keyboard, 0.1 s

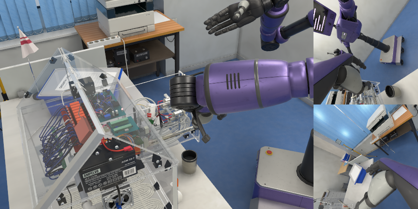R 315 606 1583, -72 14 -68, -58 41 70, 168, tips 26 -19 216, 37 182 218, 7 183 219, -22 184 213, -49 181 180. L 137 752 915, -19 89 41, -83 7 -55, 27, tips 27 -69 217, 37 -174 220, 10 -71 112, -17 -66 103, -37 -66 95. Camera 1050, -3 58 81, 100 4 0

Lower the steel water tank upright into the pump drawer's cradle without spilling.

L> a3 f15 s4 i1 q4
